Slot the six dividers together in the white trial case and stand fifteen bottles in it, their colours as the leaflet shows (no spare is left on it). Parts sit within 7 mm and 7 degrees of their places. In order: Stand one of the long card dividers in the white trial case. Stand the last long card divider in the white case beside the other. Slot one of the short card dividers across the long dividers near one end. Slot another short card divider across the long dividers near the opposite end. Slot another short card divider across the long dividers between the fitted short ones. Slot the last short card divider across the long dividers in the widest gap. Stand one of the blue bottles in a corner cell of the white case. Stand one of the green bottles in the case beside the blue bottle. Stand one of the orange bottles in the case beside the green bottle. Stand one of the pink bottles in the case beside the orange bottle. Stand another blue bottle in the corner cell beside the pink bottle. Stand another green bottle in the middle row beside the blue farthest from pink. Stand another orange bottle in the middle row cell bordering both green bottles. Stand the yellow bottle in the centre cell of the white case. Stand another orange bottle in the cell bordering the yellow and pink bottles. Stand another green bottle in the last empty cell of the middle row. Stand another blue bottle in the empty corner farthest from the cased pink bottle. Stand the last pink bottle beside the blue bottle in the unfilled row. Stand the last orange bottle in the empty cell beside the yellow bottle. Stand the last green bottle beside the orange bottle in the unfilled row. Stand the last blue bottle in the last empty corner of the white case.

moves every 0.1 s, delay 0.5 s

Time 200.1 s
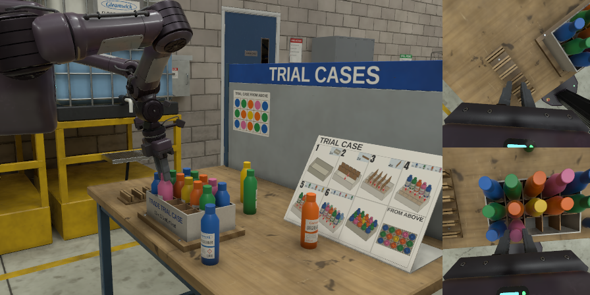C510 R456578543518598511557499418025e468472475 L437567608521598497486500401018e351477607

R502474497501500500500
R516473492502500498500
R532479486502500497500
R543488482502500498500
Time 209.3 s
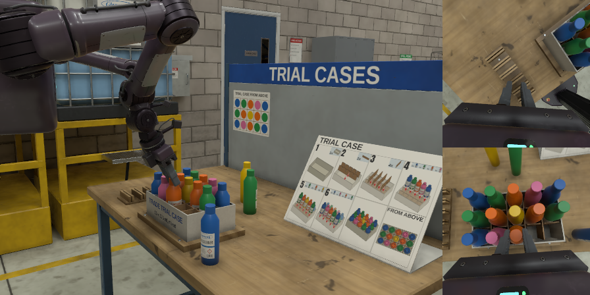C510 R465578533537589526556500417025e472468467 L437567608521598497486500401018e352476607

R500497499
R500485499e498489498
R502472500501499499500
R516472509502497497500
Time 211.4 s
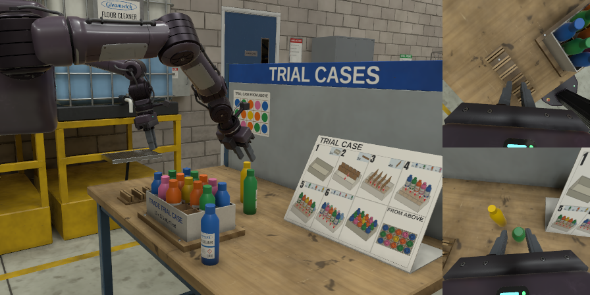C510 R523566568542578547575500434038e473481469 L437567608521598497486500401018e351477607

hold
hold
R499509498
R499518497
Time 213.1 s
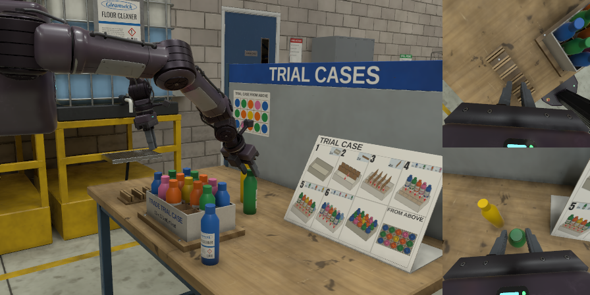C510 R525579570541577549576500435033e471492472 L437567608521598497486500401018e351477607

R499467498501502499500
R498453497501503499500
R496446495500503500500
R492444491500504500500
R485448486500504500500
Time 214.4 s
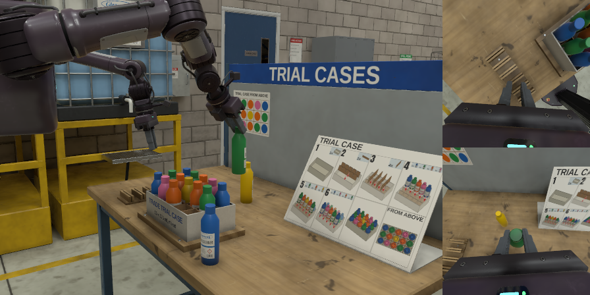C510 R512541558547576544569500428025e477467457 L437567608521598497486500401018e351477607

R458494462500504500500e497488491
R459499464500504500500e493484499
R466515469500504500500e493487508
R475530476500504500500e497500517
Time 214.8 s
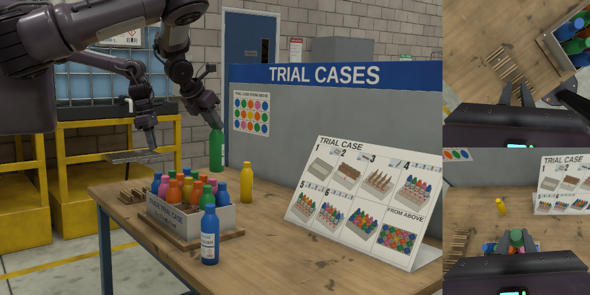C510 R495536542549577541565500424025e478460445 L437567608521598497486500401018e351477607

R486531487499503501500
R495523495499502501500
R499511498
hold
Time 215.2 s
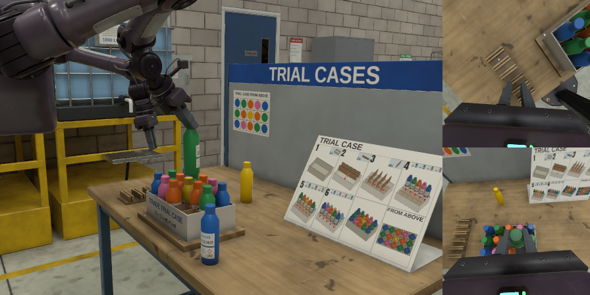C510 R477535527552576539560500420025e476454441 L437567608521598497486500401018e351477607

hold
hold
R499508498
R500518499
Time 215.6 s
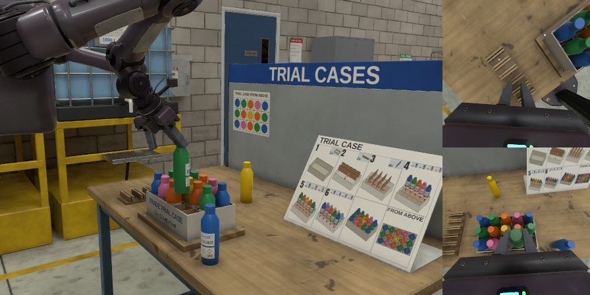C510 R472547522553577536557500418025e476456448 L437567608521598497486500401018e352477607

R500520499
R499516498501500500500
R498512497
R498509498
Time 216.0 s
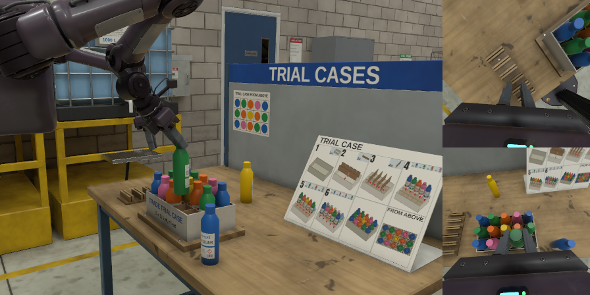C510 R472547522553577536557500418025e476456448 L437566608521598497486500401018e351477607

R499508499
R499508498
R499504498
hold
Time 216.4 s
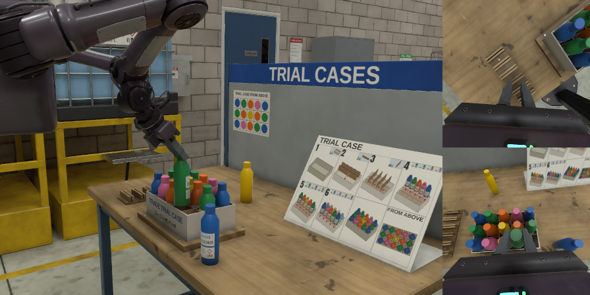C510 R472556522553577537557500418025e477461450 L437567608521598497486500401018e352477607

hold
R499513499e500507506
R499527499e501516510
R500534498e501520512
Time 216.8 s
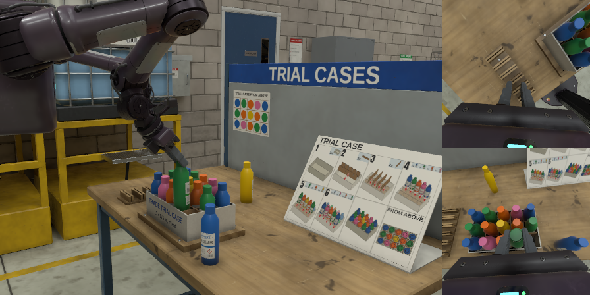C510 R472560522553577537557500418025e478464451 L437567608521598497486500401018e351477607

R500533498e501520510
R499524498e501516506
R499514498500500500513e501512504
R499506498
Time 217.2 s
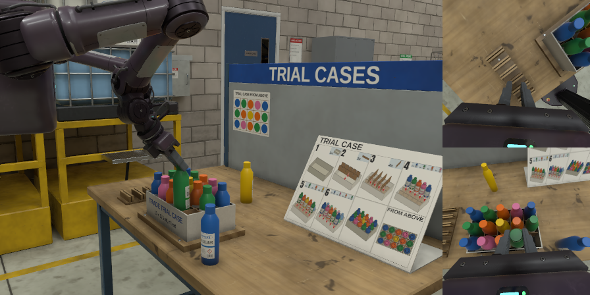C510 R472565522553576537557500418025e478466452 L437567608521598497486500401018e351477607

hold
hold
hold
hold
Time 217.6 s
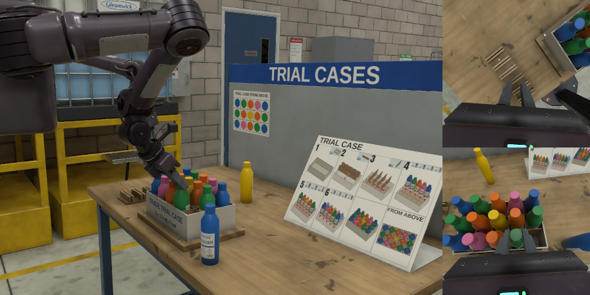C510 R472577522553576537557500418025e478474457 L437567608521598497486500401018e351477607

R499496498
R499484498499500501500
R501472495498500503500
R509473479496500506500
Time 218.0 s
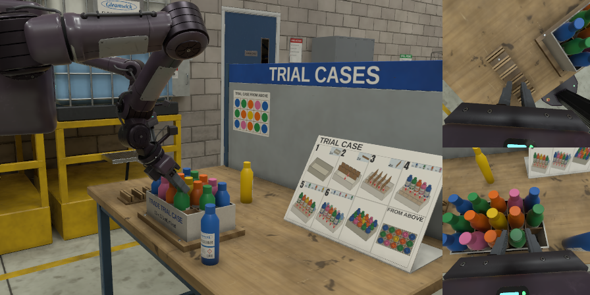C510 R472578522553576537557500418038e478475457 L437567608521598497486500401018e351477607

R517481462493500510500
R523489453492500512500
R524495451492500512500e499490438
R523497451493500511500e495499441
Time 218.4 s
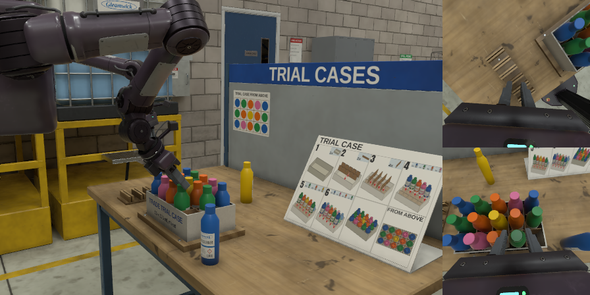C510 R472574522552578536557500418038e478474456 L437567608521598497486500401018e351477607

R523497452493500511500e492507444
R522501453492500512500e491511455
R519506458492500511500e493515467
R511513473494500508500e499515487
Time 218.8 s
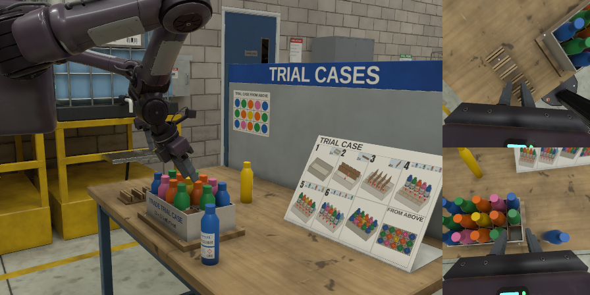C510 R481567505540588527557500418038e481465433 L437567608521598497486500401018e351477607

R504517489496501505500
R500511498
hold
hold
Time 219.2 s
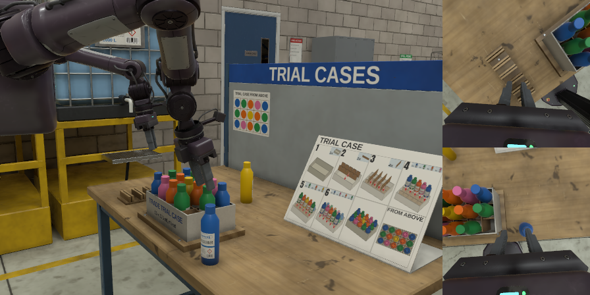C510 R491567485523596517557501418038e477466408 L437567608521598497486500401018e351477607

hold
R499509498
R500518499
R500519500500499500500e504515505
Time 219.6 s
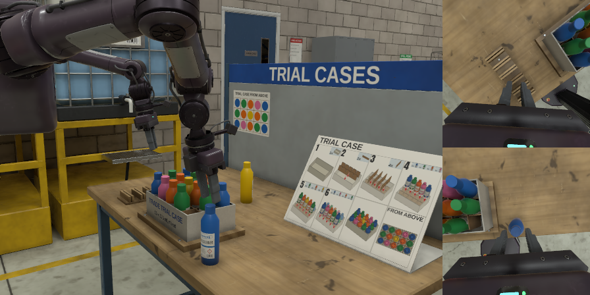C510 R493572480517598512556500417038e477471406 L437567608521598497486500401018e351476607

R499515500e502515500
R499509499e501512499
Re501505501
hold
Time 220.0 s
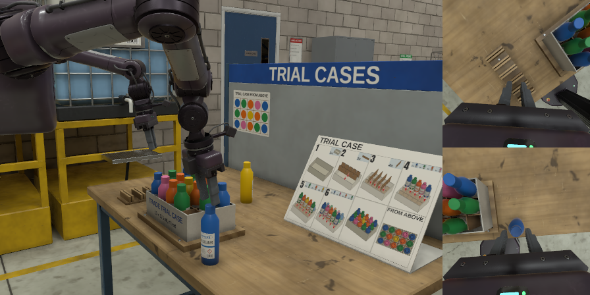C510 R493575480517598512556500417038e478472406 L437566608521598497486500401018e351476607

R499499499500500500483
R499499499
hold
hold
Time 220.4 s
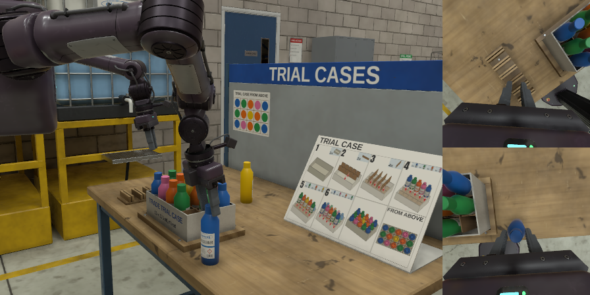C510 R493580481517598512557500418038e479477406 L437566608521598497486500401018e351477607

hold
hold
R499497499
R499486500
R497473504501500500495
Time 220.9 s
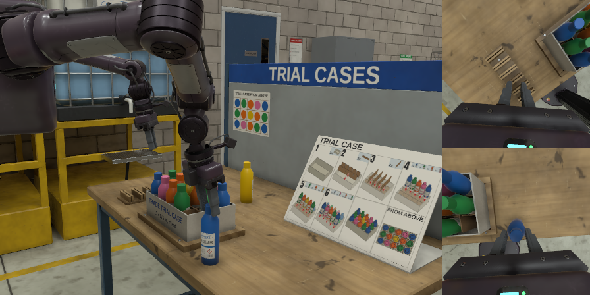C510 R493580481517598512557500418036e479477406 L437567608521598497486500401018e351477607

R492465514
R487462525
R485462532e505479531
R484464534
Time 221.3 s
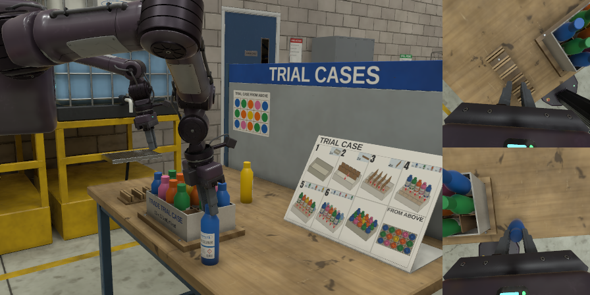C510 R493580480517598512557500418025e479477406 L437567608521598497486500401018e351477607

R483465533
R483466532e498476535
R484470531e494471536
R486477529e493476533
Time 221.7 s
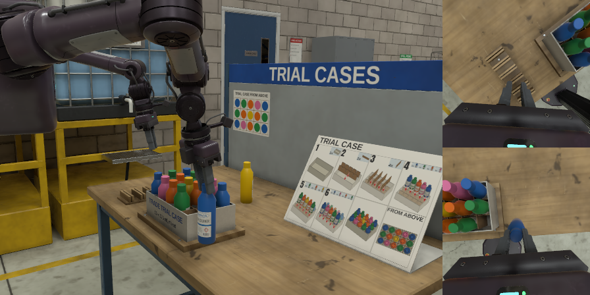C510 R490566487517598512557501418025e479472409 L437566608521598497486500401018e351477607

R491494517e494485524
R497507505e498496513
R500508498
R500503497
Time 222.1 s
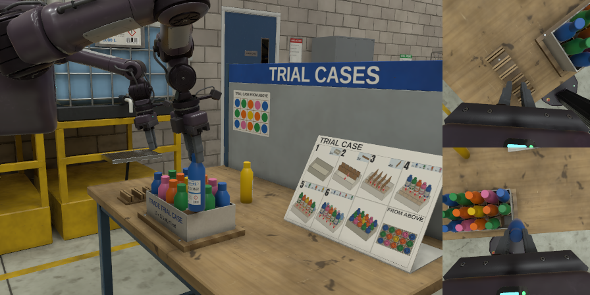C510 R483551502517598512557500418025e479461424 L437567608521598497486500401018e351477607

hold
hold
hold
hold
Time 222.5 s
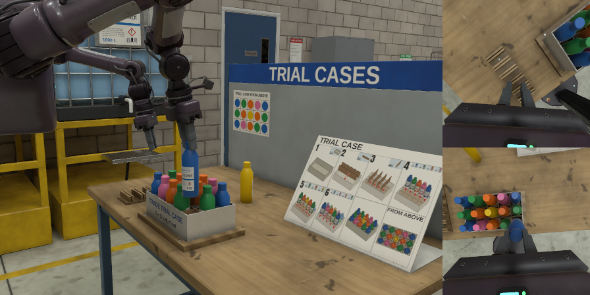C510 R478548511517598512557500418025e477454433 L437567608521598497486500401018e351476607

R500509498
R501518498500501499500
R500519499
R499516499500500500500
